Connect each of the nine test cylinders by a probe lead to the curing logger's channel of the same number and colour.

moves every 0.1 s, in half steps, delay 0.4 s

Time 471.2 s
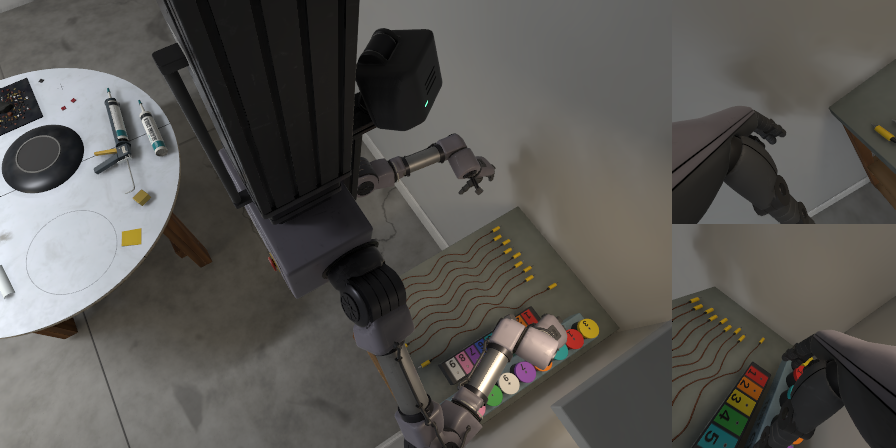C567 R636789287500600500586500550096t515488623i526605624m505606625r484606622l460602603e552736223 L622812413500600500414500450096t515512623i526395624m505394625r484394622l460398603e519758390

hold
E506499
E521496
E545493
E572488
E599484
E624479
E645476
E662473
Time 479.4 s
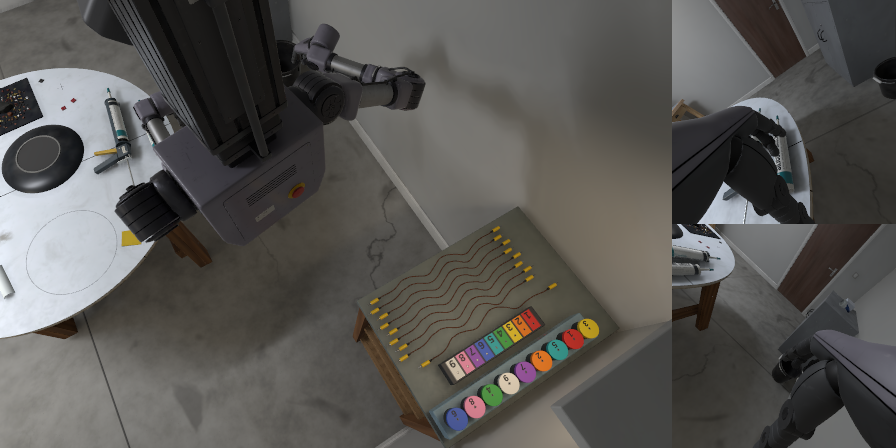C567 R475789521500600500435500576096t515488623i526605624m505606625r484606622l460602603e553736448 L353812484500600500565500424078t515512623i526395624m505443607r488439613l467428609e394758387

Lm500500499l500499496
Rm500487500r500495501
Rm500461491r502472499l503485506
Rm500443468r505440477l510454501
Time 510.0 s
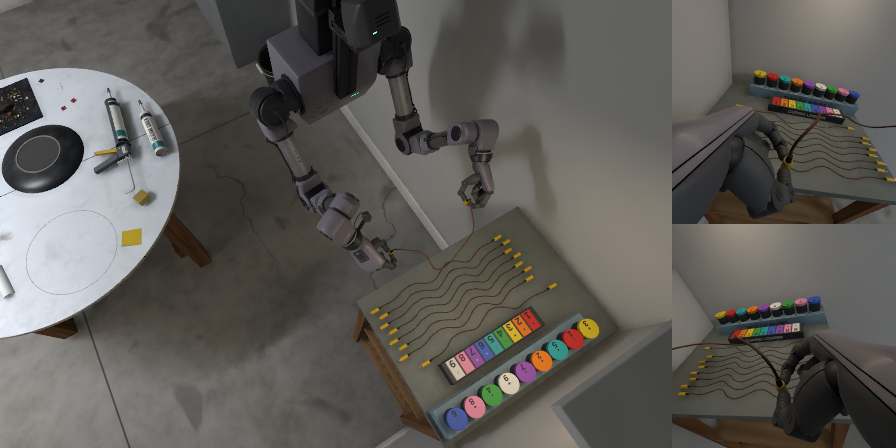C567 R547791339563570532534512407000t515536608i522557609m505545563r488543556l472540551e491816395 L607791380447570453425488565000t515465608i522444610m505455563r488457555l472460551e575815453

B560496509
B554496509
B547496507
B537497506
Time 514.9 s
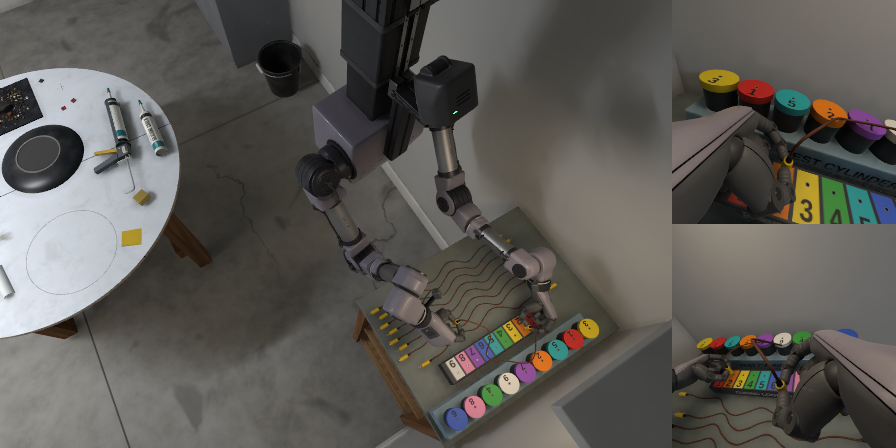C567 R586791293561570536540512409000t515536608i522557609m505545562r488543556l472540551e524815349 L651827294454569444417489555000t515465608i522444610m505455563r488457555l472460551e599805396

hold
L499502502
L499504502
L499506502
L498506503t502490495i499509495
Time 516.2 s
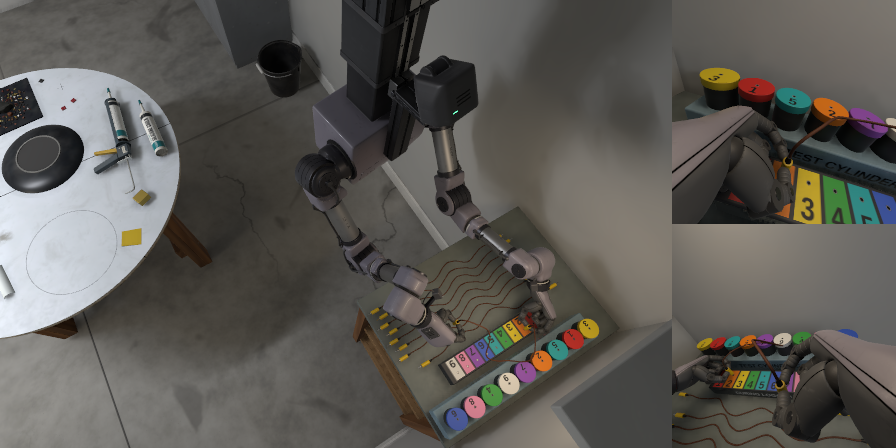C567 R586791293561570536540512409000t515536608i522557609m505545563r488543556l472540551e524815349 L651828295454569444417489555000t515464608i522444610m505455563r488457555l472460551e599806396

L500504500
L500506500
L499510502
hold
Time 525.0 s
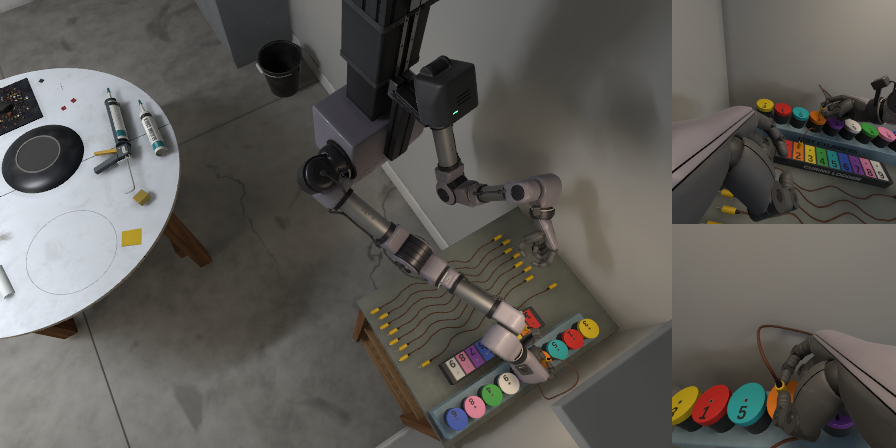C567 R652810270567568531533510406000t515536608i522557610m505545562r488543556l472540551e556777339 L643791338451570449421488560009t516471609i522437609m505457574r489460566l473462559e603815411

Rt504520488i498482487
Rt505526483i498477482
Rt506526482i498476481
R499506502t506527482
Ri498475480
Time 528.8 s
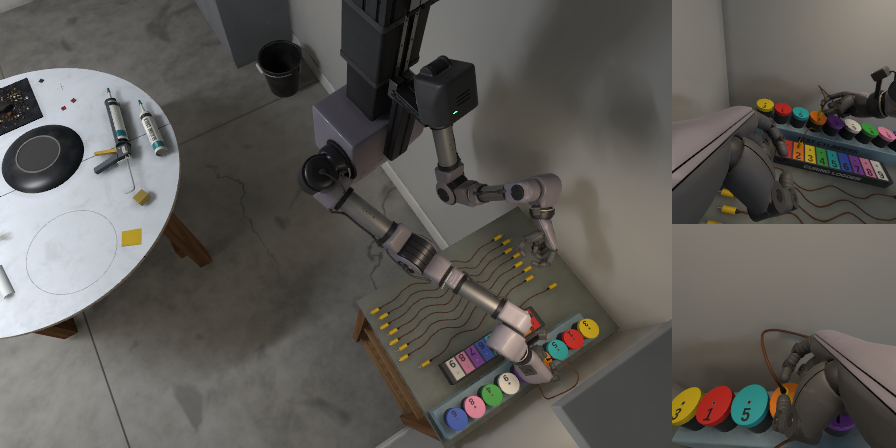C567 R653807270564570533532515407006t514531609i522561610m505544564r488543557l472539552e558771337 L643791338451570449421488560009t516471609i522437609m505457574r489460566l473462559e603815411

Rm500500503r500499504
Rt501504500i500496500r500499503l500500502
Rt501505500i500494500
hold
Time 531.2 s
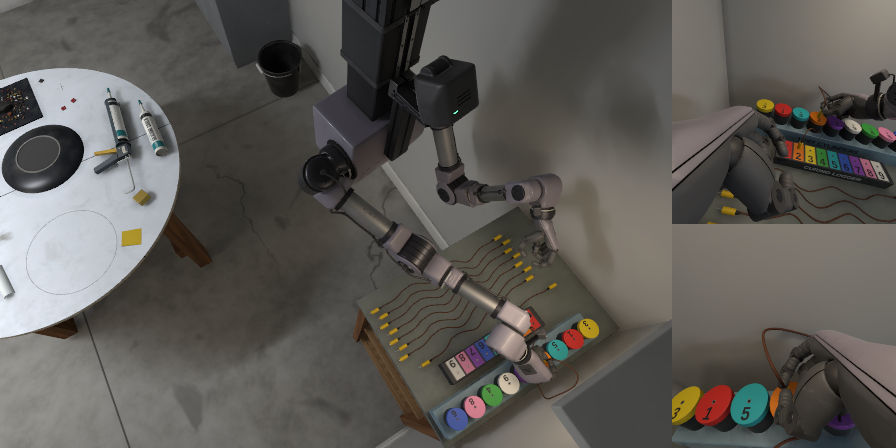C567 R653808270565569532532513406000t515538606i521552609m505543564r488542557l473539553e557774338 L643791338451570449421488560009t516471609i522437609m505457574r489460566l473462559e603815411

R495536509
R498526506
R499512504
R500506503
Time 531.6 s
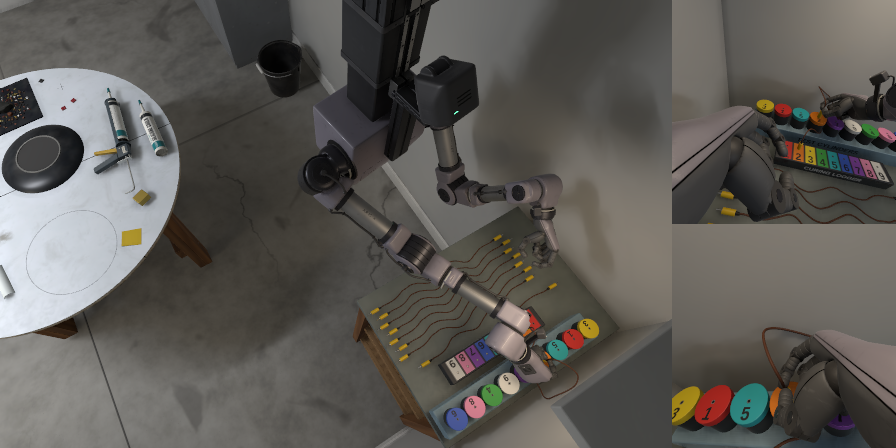C567 R653808270565569532532513406000t515538605i521552609m505544563r488542556l472540551e557774338 L643791338451570449421488560009t516471609i522437609m505457574r489460566l473462559e603815411

hold
hold
hold
R499504502t503514494i499487491r500500501l500500501
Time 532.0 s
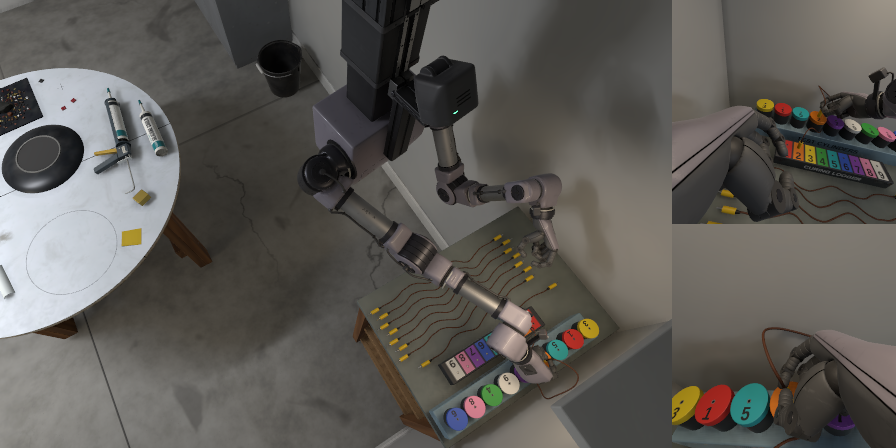C567 R653808270563570533532515407000t514538606i521552609m505544563r488542556l472540551e558770337 L643791338451570449421488560009t516471609i522437609m505457574r489460566l473462559e603815411

R499500502t502505498i500496496m500499505r500499504l500499504
R500500500t502495501i501507499m500499509r500499505l500499506
R498498499t501491501i501511500m500500508r500497507l500500506
R488488493t501490502i501511500m500500506r500498507l500499505
R474478487t500494501m500500504r500499505
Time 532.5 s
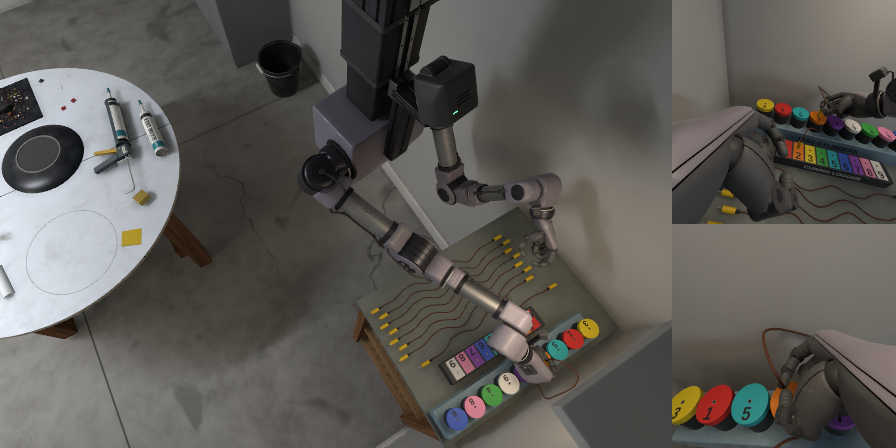C567 R653808270563570533532515407000t514538607i521552610m505544564r488542557l472540552e558770337 L643791338451570449421488560009t516471609i522437609m505457574r489460566l473462559e603815411

R462458483i500502500
R459442481
R464432482t500501500
R471436488i500499500
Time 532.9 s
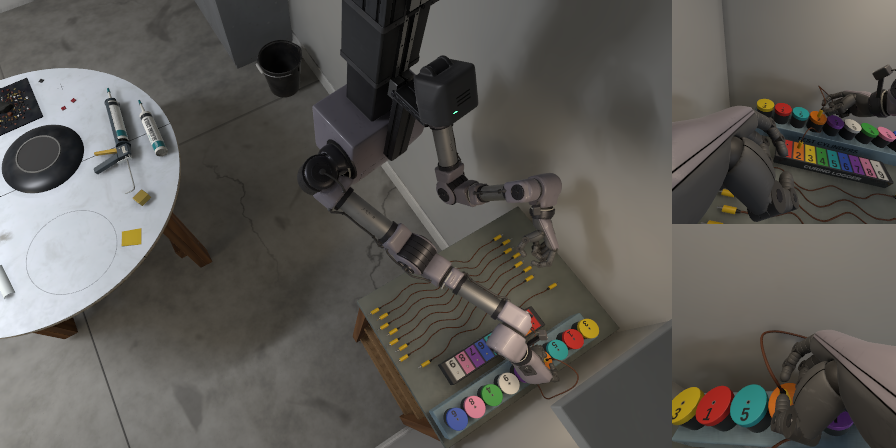C567 R650805269564570533532515407009t515529609i522564609m505543573r489540565l473538559e557773337 L643791338451570449421488560009t516471609i522437609m505457574r489460566l473462559e603815411

R485460493
R494486498
hold
R500502500
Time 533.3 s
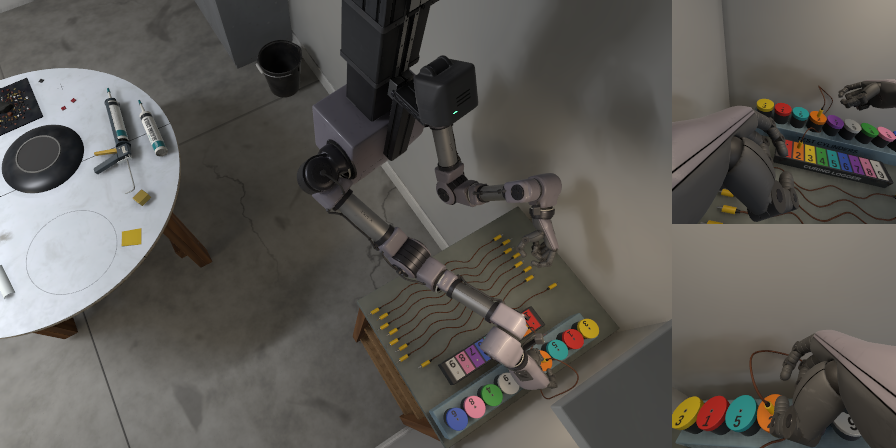C567 R643792266564570533532515406009t515530609i522564609m505543574r489540566l473538559e554776335 L643791338451570449421488560009t516471609i522437609m505457574r489460566l473462559e603815411

B499500500
B494500499
B484501496
B472502493
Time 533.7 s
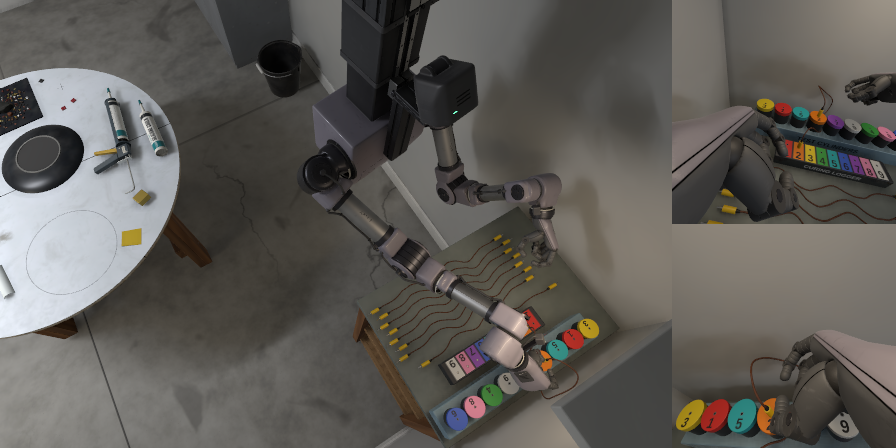C567 R642791265564570533532515407008t515530609i522563609m505543574r489540566l473538559e554775335 L643791338451570449421488560009t516471609i522437609m505457574r489460566l473462559e603815411

B461503490
B452503488
B444504486
B438505485
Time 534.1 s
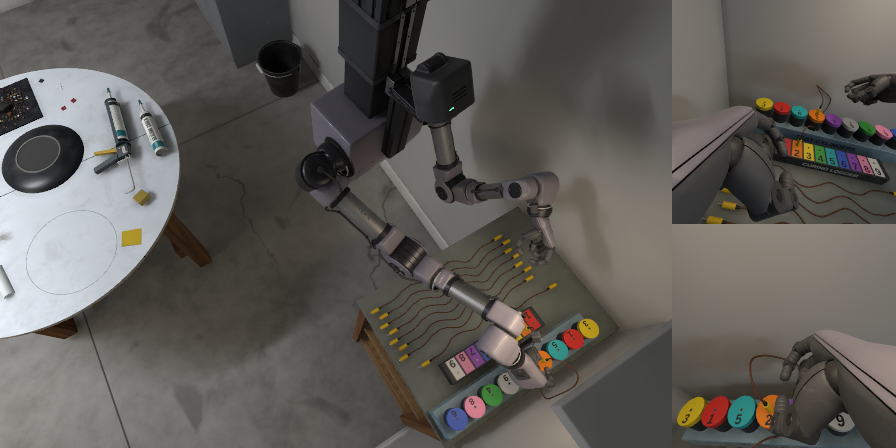C567 R637790269564570532532515406008t515530609i522563609m505543574r489540566l473538559e549775339 L639791342450570449422488561009t516471609i522437609m505457574r489460566l473462559e599815415

B434505484
B433505484
B433505483
B436505484
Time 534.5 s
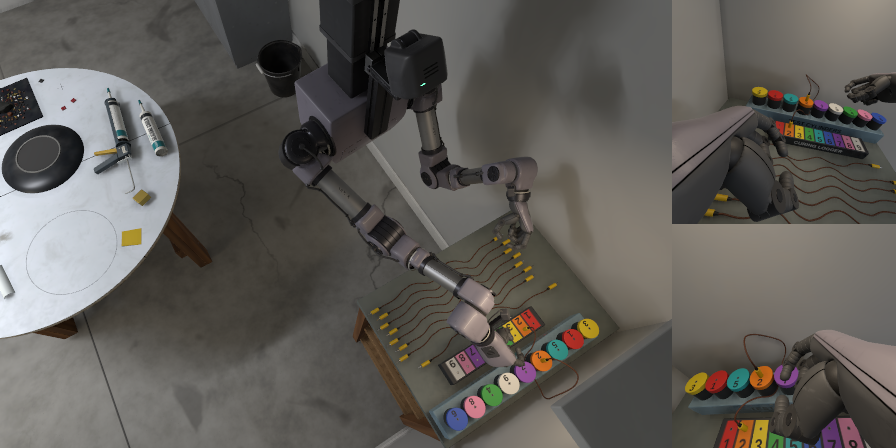C567 R618790284565570530528515405008t515530609i522563609m505543574r489540566l473538559e533775358 L622791357448570451424488564009t516471609i522437609m505457574r489460566l473462559e586815432

B440504485
B447504487
B454503489
B465502491
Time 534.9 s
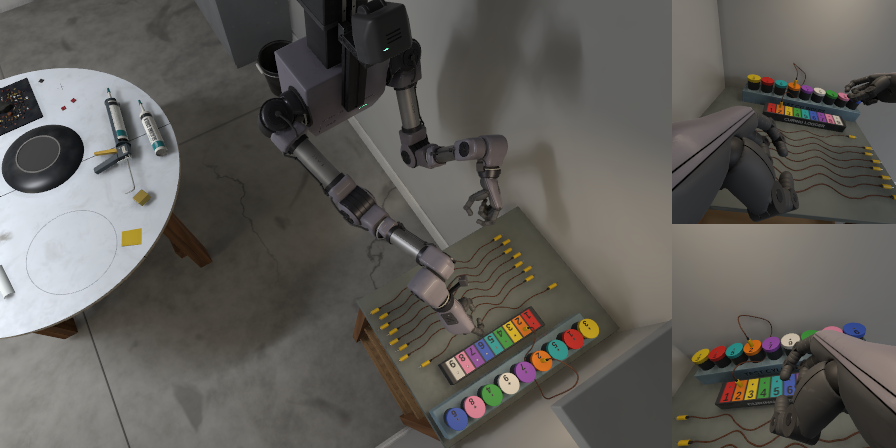C567 R595791304567570527523515404008t515530609i522563609m505543574r489540566l473538559e514775382 L603791376446571454427488567009t516471609i522437609m505457574r489460566l473462559e571815453

B476502494
B487501496
hold
hold
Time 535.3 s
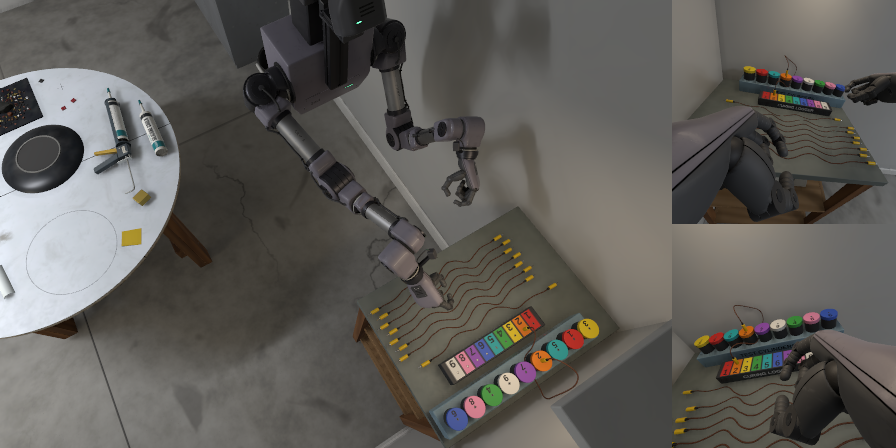C567 R579791319567570525520515403008t515530609i522563609m505543574r489540566l473538559e501775399 L590792391444571456429488570009t516471609i522437609m505457574r489460566l473462559e560815468

hold
hold
hold
hold
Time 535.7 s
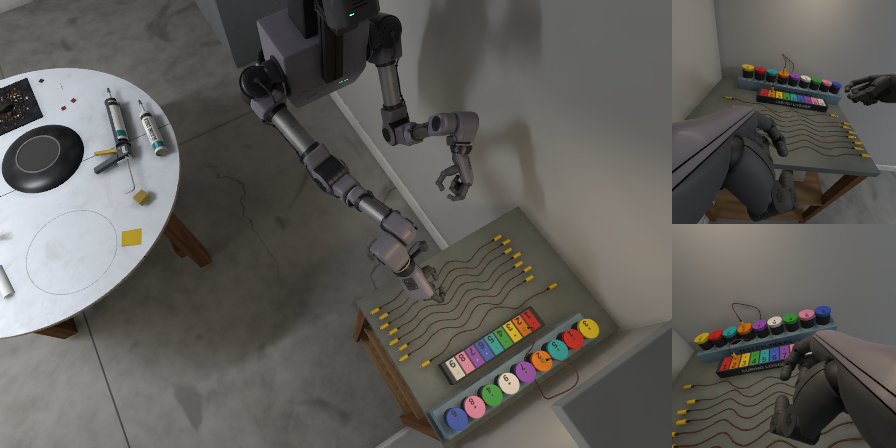C567 R577791320568570524519515403008t515530609i522563609m505543574r489540566l473538559e499775401 L588791392444570456430488570009t516471609i522437609m505457574r489460566l473462559e559815470

hold
R487512499495498513500t500496500i500504500 L517512494509502489500t500503500i501496500
R473526498488496525500t500492500i501508500 L535526488516504477500t500507500i501493500
R467532497486494531500t500489500i501510500 L545532482520504470500t500510500i501490500
R464536498484492535500t500488501i501511500 L547534483521504468500t500512501i501489500
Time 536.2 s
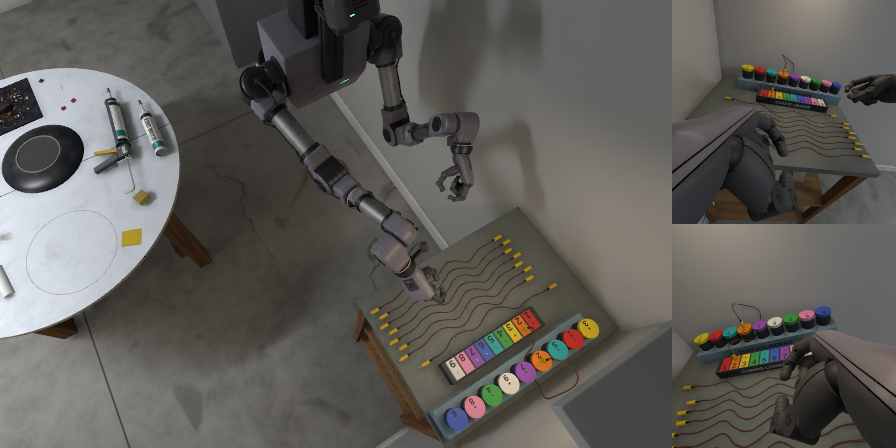C567 R577791320568570524519515403008t515530609i522563609m505543574r489540566l473538559e499775401 L588791392444570456430488570009t516471609i522437609m505457574r489460566l473462559e559815470

R463534500483492537500t500489505i501511505 L547534483521504468500t500512504i501489504
R463536500483494537500t500489509i501511509 L548536481522504466500t500511508i501489509
R463536500484494535500t500489512i501508512 L548536481522504466500t500510511i501489513
R463538500483494537500t500493508 L548538481524504467500
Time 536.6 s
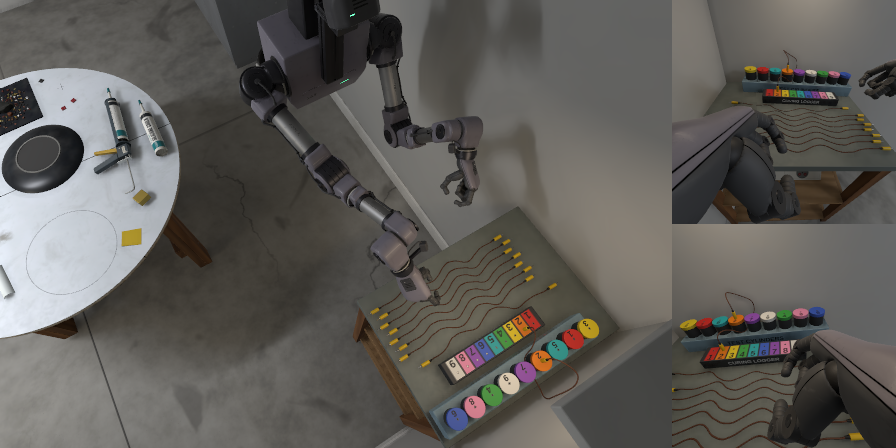C567 R571796320553582520520511403021t515521609i523571609m505543574r489540566l473538559e500776402 L596797390456583466430492571020t516478609i523429610m505457574r489460566l473462559e560812465

R463536500483494537500i500503505 L547536483522504466500
R463536500484492535500t500499501 L547536483522504466500t500501502
R462538499486492536500 L548536481522504466500t500501501
R463536500483494537500i500501500 L548536481522504466500
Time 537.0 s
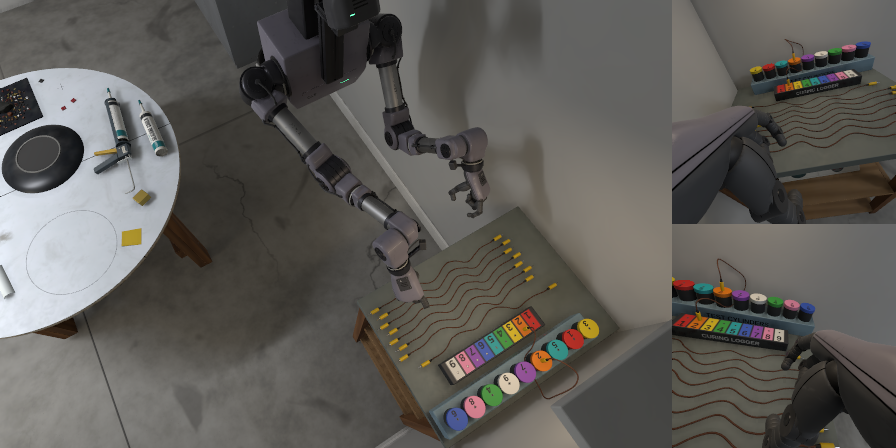C567 R561806319526596510523503403043t515506621i524585621m505543574r489540566l473538559e501779405 L608806387478596484431496573043t515493620i524412622m505457574r489460566l473462559e559808460

R465536501483494537500 L547534483522504466500
R465538501484494535500 L544534484521504468500
R462538499484494535500 L545536482521504468500
R462538499483492537500 L546536480522504466500
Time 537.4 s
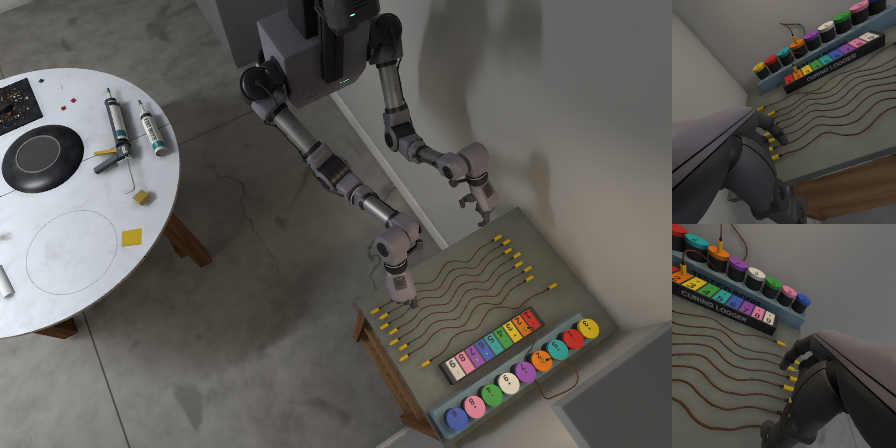C567 R552813318499600499528499404044t515506622i524587623m505543574r489540566l473538559e501783408 L619814384502600501434500575045t515494622i524412623m505457574r489460566l473462559e559805457

R462538501485492538500 L547538483522506466500
R464536502484494535500 L544536484519506467500
R467532502486494531500 L539530488517504471500
R474528501489494526500 L531526490514504476500
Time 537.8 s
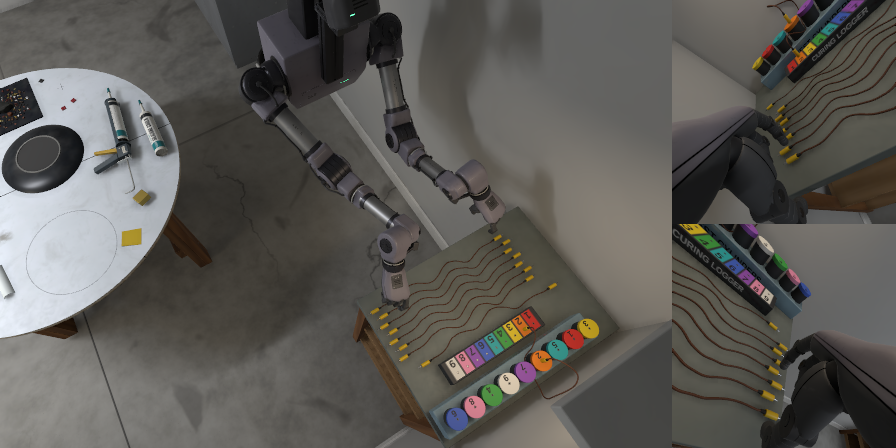C567 R544820318477597488533496406045t515505622i524588623m505543574r489540566l473538559e501788412 L629820381521597515436503577045t515494622i524412623m505457574r489460566l473462559e560801454

R484514500494496515500 L518514492508502486500
L506506497
hold
hold
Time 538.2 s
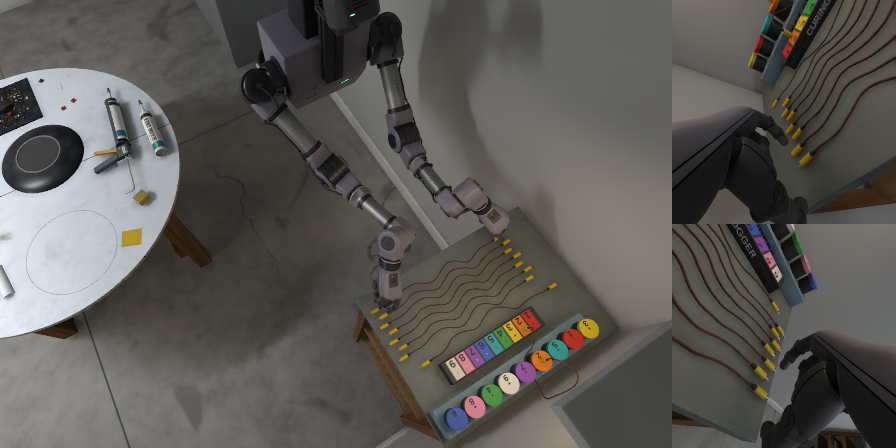C567 R536827318455586477538495408045t515505622i524588623m505543574r489540566l473538559e499793415 L638827379542586527440505580045t515495622i524412623m505457574r489460566l473462559e562798452

hold
hold
R501500498
R502500497
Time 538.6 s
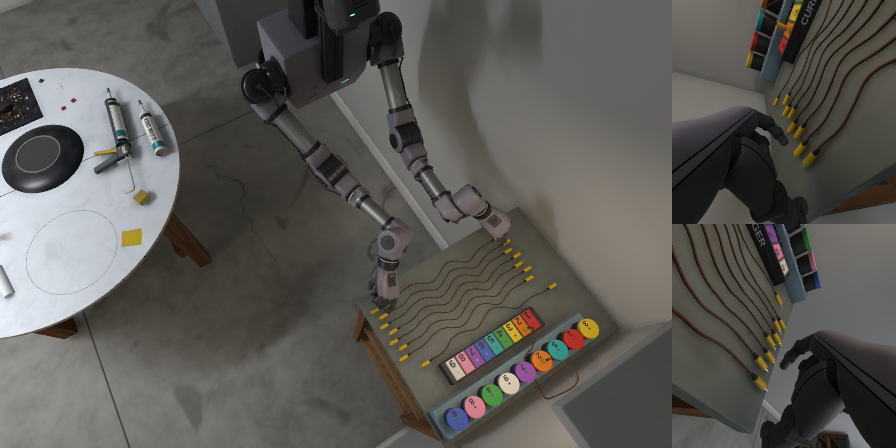C567 R534828318452584475540495408045t515505622i524588623m505543574r489540566l473538559e499794416 L640828378546584529440505580045t515495622i524412623m505457574r489460566l473462559e562798452

hold
hold
hold
R490522501 L499522506
R483544502 L498542511
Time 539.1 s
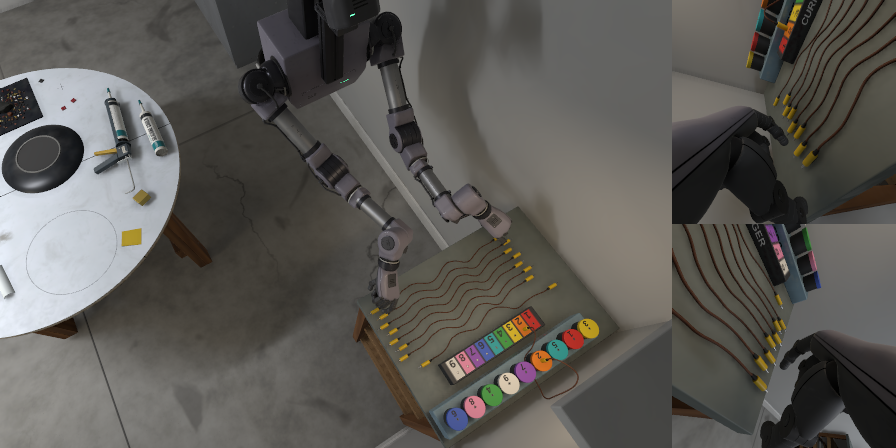C567 R535828317452584475540495408045t515505622i524588623m505543574r489540566l473538559e499793415 L640828378546584529440505580045t515495622i524412623m505457574r489460566l473462559e562798452

R484550504500502500500 L497550512
R495538501 L500538504
R501526498 L501526498
R501518498 L501516498
R500512500 L500512500
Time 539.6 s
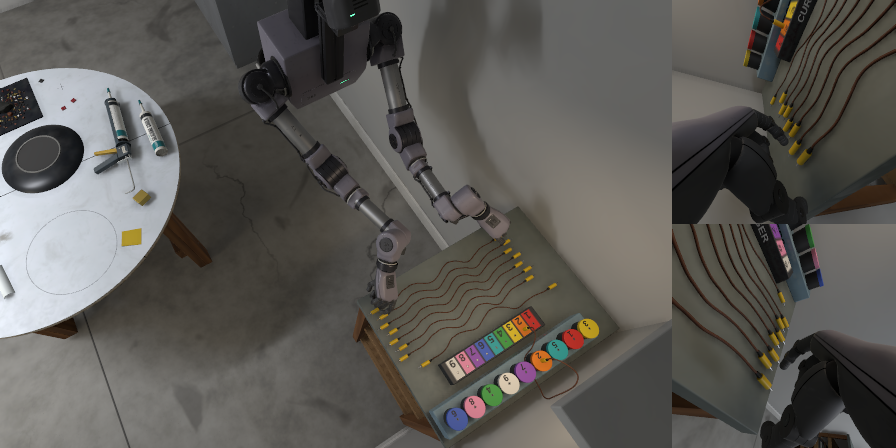C567 R532834318452584475540495408045t515505622i524588623m505543574r489540566l473538559e497796416 L640834380546584529440505580045t515495622i524412623m505457574r489460566l473462559e561801454

R500508500 L499508502
L500506500
hold
hold
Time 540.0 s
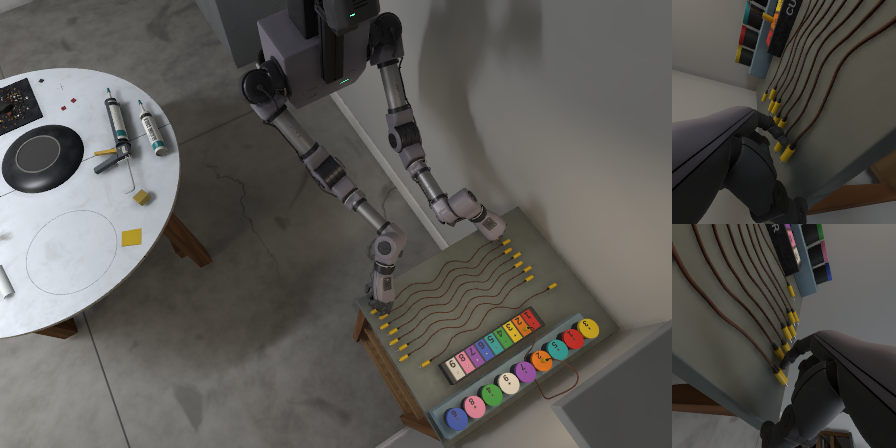C567 R532839317452584475539495408045t515505622i524587623m505543574r489540566l473538559e497796416 L640839380546584529440505580045t515495622i524412623m505457574r489460566l473462559e562801454

Li500499500
Rt500502498i500499498 Lt500498498i500501498
R496506502500500504500t500505493i500496493 L501506505504500498500t500495493i500504493
R494508503495500509500t500508489i499492489 L502508508504500493500t500492489i500508489
R492508502495500509500t500510489i499490489 L502508508505500491500t500490489i499510489
R494506503496500507500t500511493i499490493 L500506507504498493500t500490493i499510493
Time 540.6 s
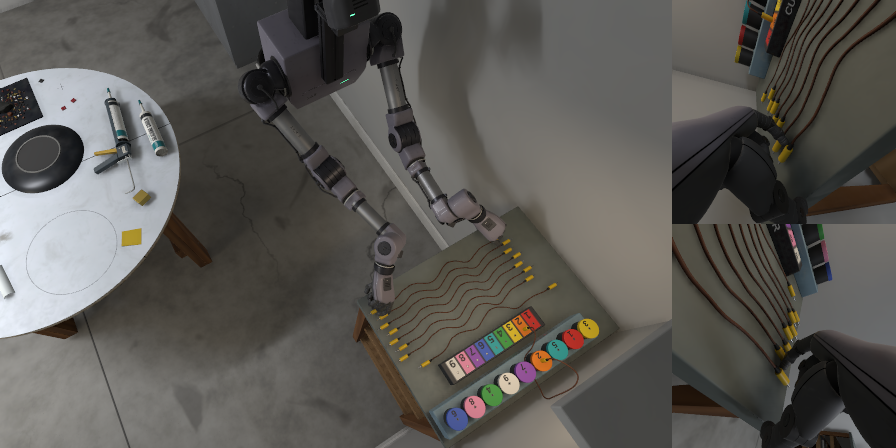C567 R532839317452584474539494408044t515505622i524587623m505543574r489540566l473538559e496796416 L640839380546584528440506580044t515494622i524413623m505457574r489460566l473462559e561801454

R493504500497500505500t500511497i499490497 L501504505504498493500t500489497i499510497
R495506501497500505500t500510499i499490499 L501506505504500493500t500490499i499510499
R497504501495500504500t500510500i499490500 L501506505503500495500t500490500i499510500
R500502500494500506500t500508500i499495500 L502502501501500494500t500492500i500505500
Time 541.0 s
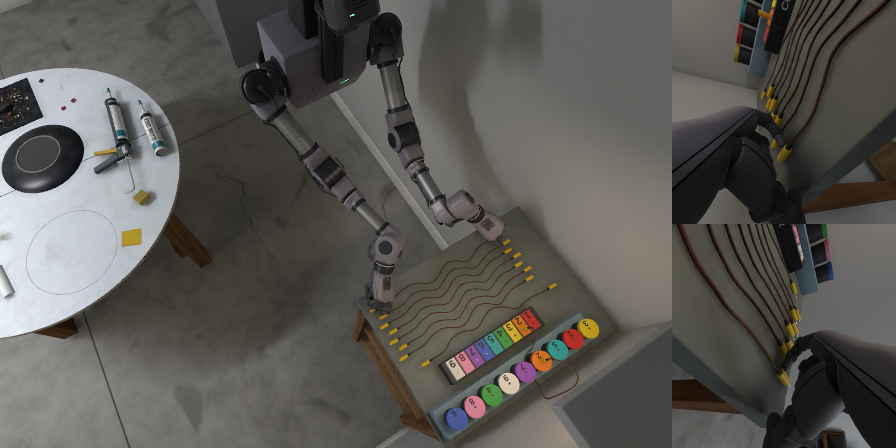C567 R531841318448581472539494408030t515515610i524577611m505543574r489540566l473538559e496797416 L640841381550581531440506580030t516485610i524423611m505457574r489460566l473462559e561802455

R501500498496500507500t500503500 L501500498501500494500t500496500
R502500497497502505500t501497498i500496498m500500499 L501500498504500493500t500502498i500504498
R502500497497502505500t501503497i499490496m500500497r500500497l500500498 L502500497504500493500t501497496i499510495m500500497r500500497l500500498
R502500497496500507500t502511494i499485492 L501500494503500495500t500503500i500502500m500500501r500500501l500500501
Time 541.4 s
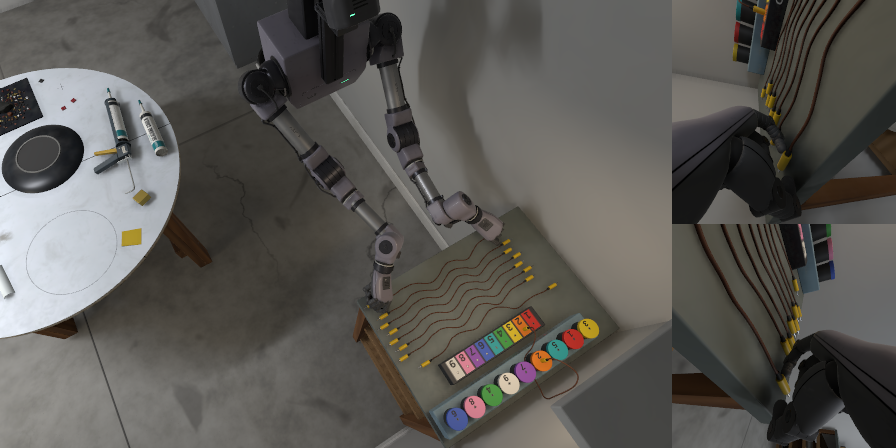C567 R530841318445578470539492408012t515527609i523565610m505543574r489540566l473538559e496798417 L641841382553578533440507580012t516473609i523435610m505457574r489460566l473462559e561803455

R502500497495500504500t499500501i500502502m500500501r500500501l500500501 L500500496501498494500t500499501m500500501r500500501
R502500497495500504500t499497502i500504503 L502500497501498494500t500499501i500499502m500500501r500500501l500500501
R502502497t500498502i501508504 L502502497503500495500t500498501i500498501m500499500r500500501
R504504498498500503500t500500501 L502502497502500497500
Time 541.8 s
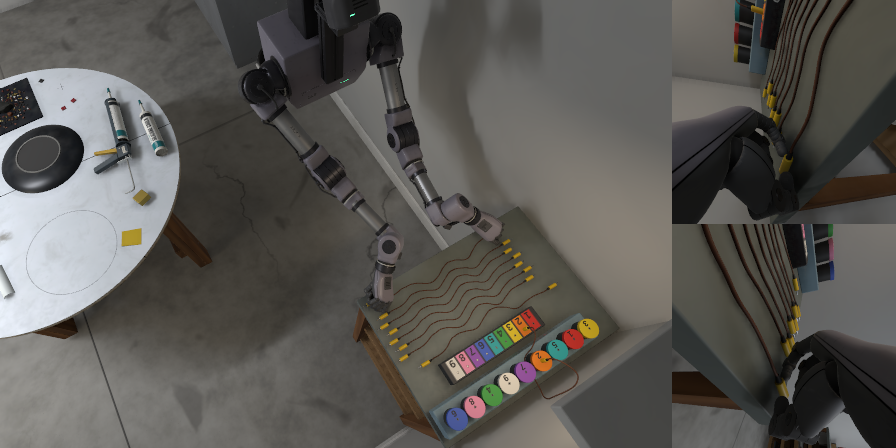C567 R530841317441574468539492408002t516532606i522555606m505543572r489540564l473538558e497795415 L641841381557574535441509580005t516469606i522443607m505457572r489460564l473462558e561802454

R504506498i500502501 L502504497
R502504497 L502506497498500499500
hold
hold
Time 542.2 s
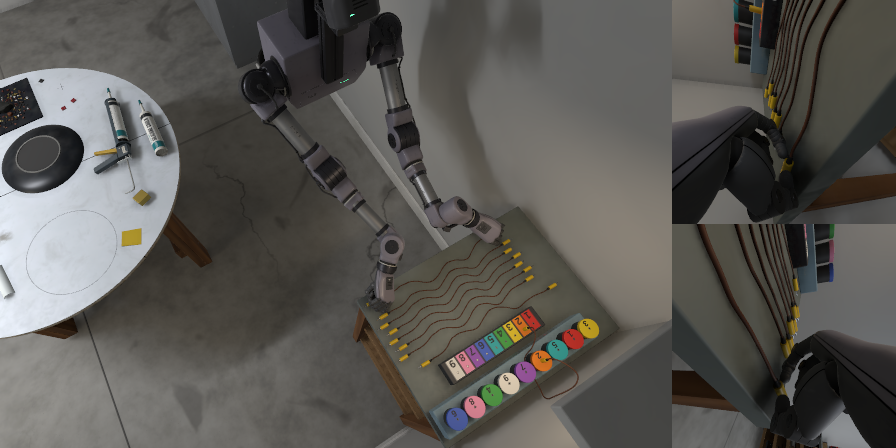C567 R530841316439572467539490408007t516530608i522561609m505543574r489540566l473538560e497794414 L642841381560572536440509580006t516469608i522440609m505456574r489460566l473462559e561801454

hold
Rt500504500i500497500 Lt500497500i500503501
Rt500505500i500496500 Lt500495500i500504501
Rt500505500i500496500
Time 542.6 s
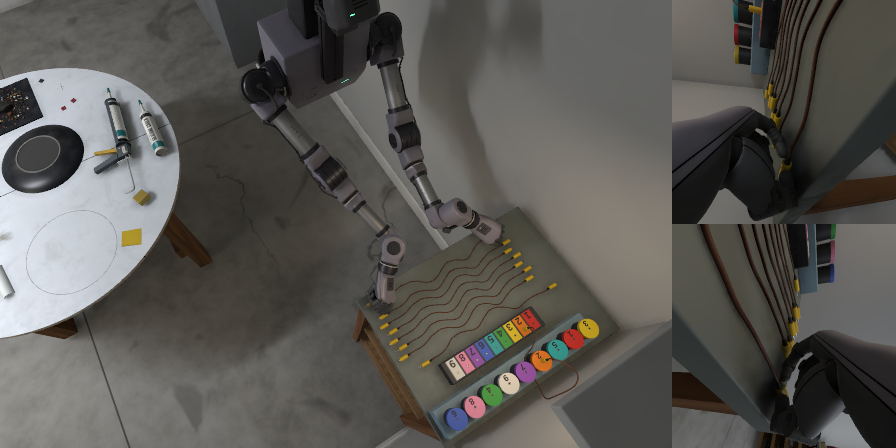C567 R531842316439571466539490409006t516531608i522561609m505543574r489540566l473538560e498793413 L642842380560571536440511580006t516469609i522439609m505456574r489460567l473462559e562800453

Ri500496500 Lt500496500i500505500
Rt500501499i500498499 Lt500499499i500503499r500500499
Rt501507496i499493496m500500497r500500498l500500498 Lt501493495i499508495m500500498r500500497l500500498
Rt502513492i499488492r500500497 L498504503t502487492i499513491m500500497
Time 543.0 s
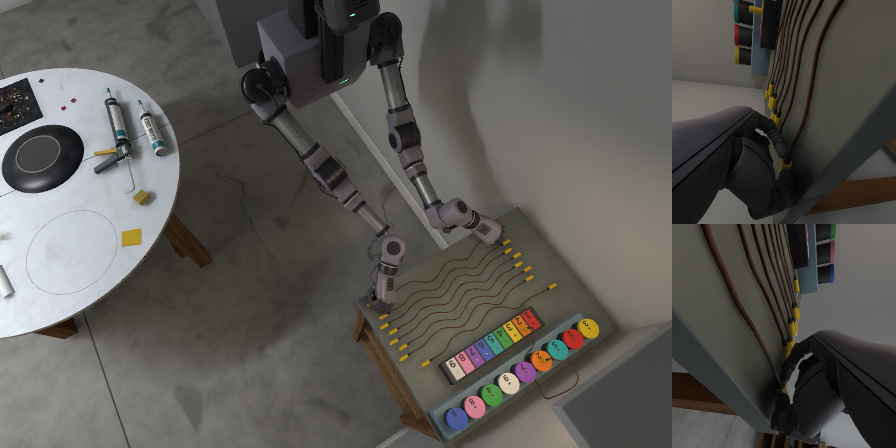C567 R531842316439571466539490409001t516534608i522559609m505543574r489540566l473538560e498793413 L642842380560572535440511580002t516466609i522441610m505456574r489460567l473462559e562800453

R499502502t502510495i499491495m500500497l500500497 Lt502485491i499514491m500500497r500500497l500500497
R501494503t502511494i499490494m500500497r500500497 L497494501t503484492i499514492m500500497r500500497
R502480504t502506497i499494497m500500497r500500497l500500498 L496480500m500500497r500500497l500500498
R507460504500502496500t502505497i500495497m500500497l500500498 L493460496498500503500t503489495i499511494m500500497r500500497l500500498
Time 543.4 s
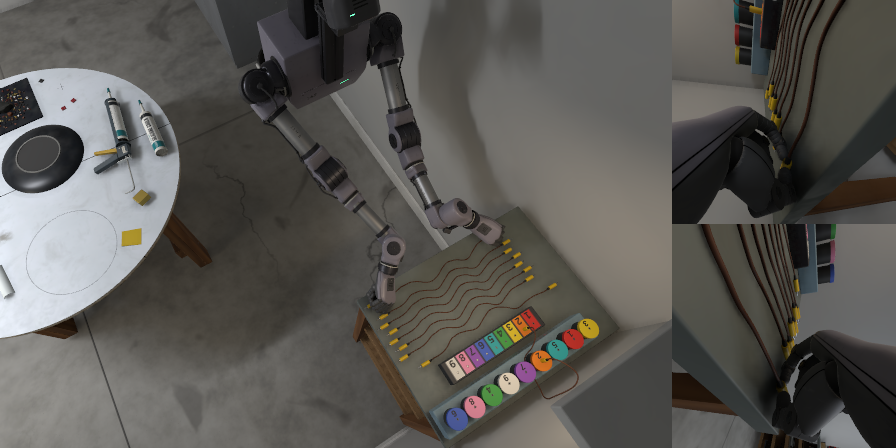C567 R531842316439571466539490409000t515536608i522557609m505543573r489540565l473538559e498793413 L642842380560572535440511580000t515465608i522443609m505456573r489460565l473462558e562800453

R510444506503502490500m500500497r500500497l500500498 L487444495495498509500t503494497i500507496m500500497r500500497l500500498
R513438510508504482500t502506497i500493497m500500497l500500498 L479438492488496516500m500500497l500499498
R510440515513504473500t502507497m500500497r500501497l500501498 L472440496483496525500m500500497r500499497l500499498
R507442520515506467500t502509496i499491496m500500497l500501498 L469440501480498530500t502491496i499508496m500500497l500499498
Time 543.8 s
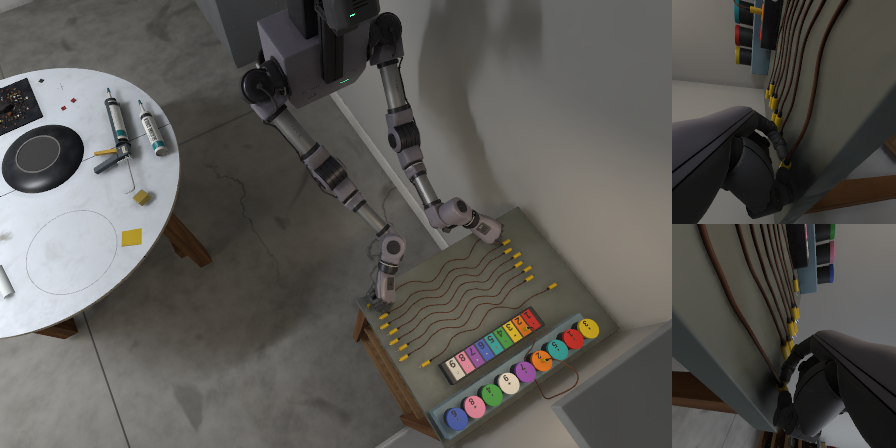C567 R531839316439572466539490408000t515536608i522557609m505543569r489540561l473538556e498794414 L641839380560572536440510580000t514464608i522443609m505456569r489460561l473462556e560801453

R504448521516506465500t502511495i499490495r500501498l500501498 L467444504477498531500t502490495i499510495m500500497l500499498
R500454523516504465500t503513494i499489493m500501498r500501498l500501498 L464452507477496531500t503488494i499511494m500499498r500499499
R498458524517504466500t503514493i499487492 L462456510479496532500t503486493i499512492l500499499
R494462527517504466500t504516492i499486491r500501499l500501499 L462460513481496533500t504485492i499514491r500499499
